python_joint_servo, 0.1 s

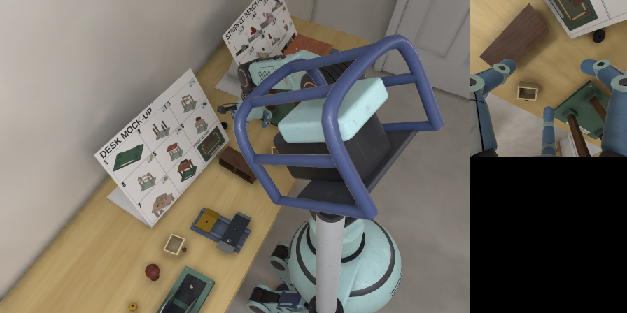R joints 30 -1 123 6 44 44, 322 -186 139, 8 -5 -99, 22 -97 7, 95, tips 0 -56 147, 48 28 146, -48 28 147. Torso joints 226. Base. Camera -52 608 1167, 28 -52 -80, -88 -47 1
arm.servo_j([0.517, -0.012, 2.138, 0.112, 0.768, 0.760])
arm.gripper.move(0.095)
arm.move_thumb(0.000, -0.056, 0.147)
arm.move_index(0.048, 0.028, 0.146)
arm.move_middle(-0.048, 0.028, 0.147)
torso.move(0.226)
base.move(0.000, 0.000, 0.000)

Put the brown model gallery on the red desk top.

arm.servo_j([0.481, 0.009, 2.168, 0.144, 0.762, 0.919])
arm.gripper.move(0.096)
arm.move_thumb(0.000, -0.056, 0.146)
arm.move_middle(-0.049, 0.028, 0.147)
